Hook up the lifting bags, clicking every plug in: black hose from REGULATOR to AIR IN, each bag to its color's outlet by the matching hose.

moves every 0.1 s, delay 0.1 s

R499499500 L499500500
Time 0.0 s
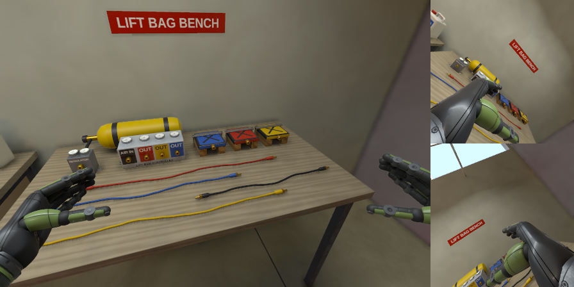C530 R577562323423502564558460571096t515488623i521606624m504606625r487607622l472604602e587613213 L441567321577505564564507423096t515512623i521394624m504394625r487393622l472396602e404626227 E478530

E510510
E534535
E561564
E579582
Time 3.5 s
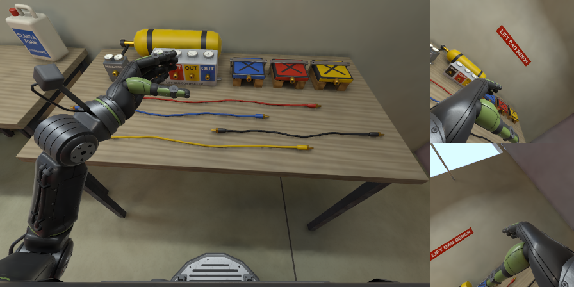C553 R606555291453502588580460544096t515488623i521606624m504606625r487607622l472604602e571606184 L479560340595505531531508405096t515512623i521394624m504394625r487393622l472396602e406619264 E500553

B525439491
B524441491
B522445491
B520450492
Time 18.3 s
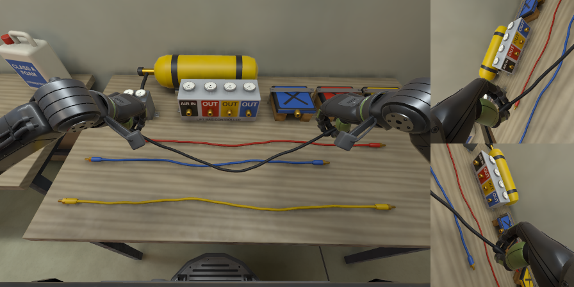C553 R575599338530594514457500590011t515533625i524560625m506559625r490543556l478542551e622585263 L444600337471595514457500410011t514468625i524441625m505442625r490457555l478458551e382578280 E500553

B510532500
B508525500
Lt500479493m500510496 B505517500
B503508500
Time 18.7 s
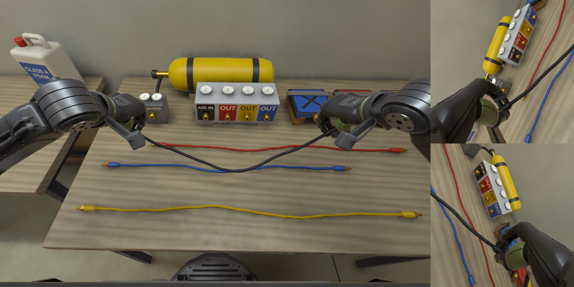C553 R575599338530594514457500590011t515533625i524560625m506559625r490543556l478542551e622585262 L444600337471595514457500410011t514468625i524441625m505442625r490457555l478458551e382578280 E500553

hold
Rm499488494
hold
hold
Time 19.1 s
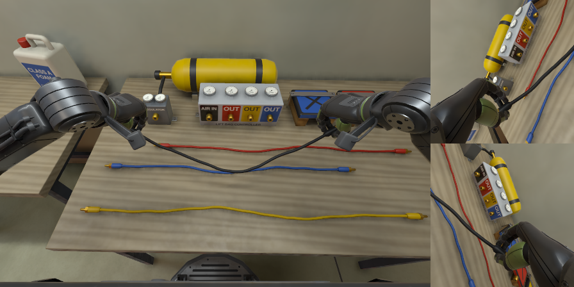C553 R575599338529594514457500590011t515533625i524560625m506559625r490543556l478542551e621585263 L444600337471595514457500410011t513468625i524441625m506441626r490457555l478458551e381578280 E500553

hold
R481498500501492499500 L497499500501508501500
R465499500501484498500 L498499501501516502500
R453499502502481497500 L497499503501519502500
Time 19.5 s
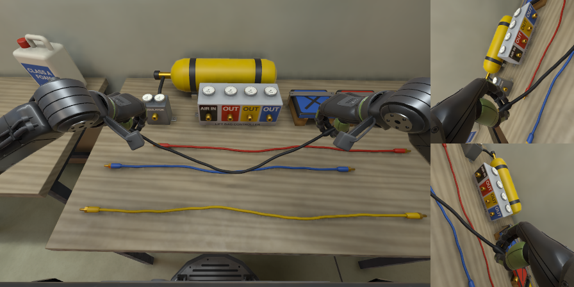C553 R572599338529594516453500588011t515533625i524560625m506559625r490543556l478542551e620586264 L443600337471594516453500412011t513468625i524441625m506441626r490457555l478458551e380577279 E500553

R449499504502481498500 L497499505502519502500t502479493m500511495
R446498506501481498500 L497499507502519502500
R446499507501482499500 L497500507502519501500
R446499508502482499500 L496499508502518501500
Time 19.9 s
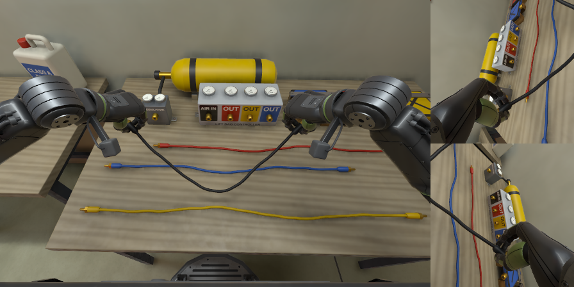C553 R551599340527593526430500571011t515533625i524560625m506559625r490543556l478542551e610592278 L443600340474593526430500429011t513468625i524441625m507441626r490457555l478458551e376575274 E500553

R447499509502482499500 L497499509502518501500
R447500510502481499500 L498500511502519502500
R448502512502481499500 L497502512502519502500
R449505515503481500500 L497505514502519501500t503479493
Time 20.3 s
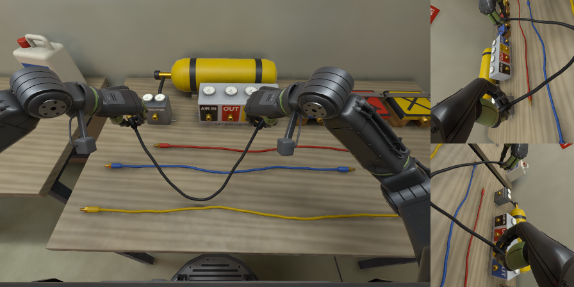C553 R527599345521592535413501550011t515533625i524559625m506559625r490543556l478542551e596594291 L442600345480592534413500450011t513468625i524441625m507441626r490457555l478458551e375573271 E500553

R450507517503481500500 L497507516503519501500
R452510519502481500500 L498510519503519501500
R455513522502481500500 L498513522502519501500
R460519525502482500500 L498519526502519501500
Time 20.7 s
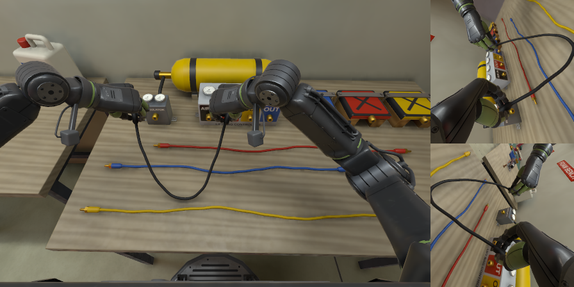C553 R504603353511590542403501523011t515533625i524559625m506559625r490543556l478542551e581594300 L440604353490590542403500477011t513468625i524441625m507441626r490457555l478458551e376574273 E500553

R466522525502483501500 L499522527502518501500
R480515516502490501500 L500515517502511500500
R495505505501497501500 L501504505501504500500
Lt504479493
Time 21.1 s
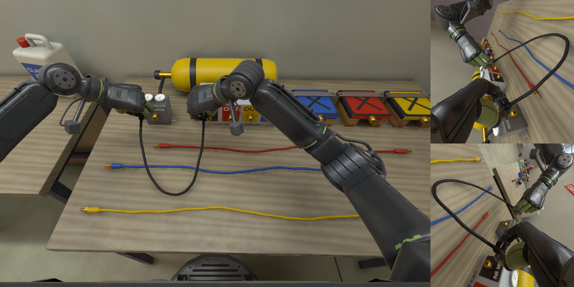C553 R489611363501589545400501501011t515533625i524559625m506559625r490543556l478542551e571593304 L440612363500589545400501500011t514468625i524441625m507441626r490457555l478458551e382579279 E500553

hold
hold
hold
hold
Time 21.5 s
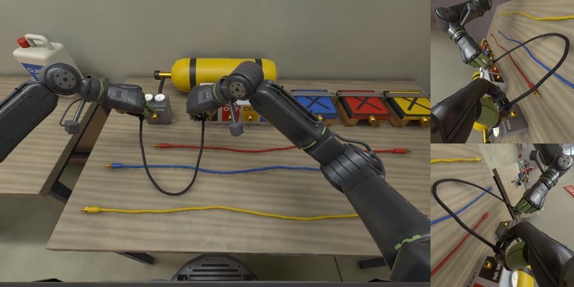C553 R489611363501589546400500501011t515533625i524559625m506559625r490543556l478542551e571594304 L440612363500589545400500500011t514468625i524441625m507441626r490457555l478458551e382579280 E500553

hold
R501498499
hold
L502498498
